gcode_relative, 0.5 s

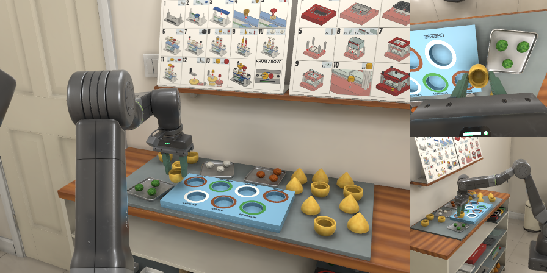R 643 43 901, 11 -2 -99, 21 98 0, 44. Base. Camera -307 -278 1385, 91 22 -35, 22 -98 -4

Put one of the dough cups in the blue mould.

G91 G1 X-54.2 Y-68.7 Z-4.5 A0.0 B0.0 C0.0 S42.6
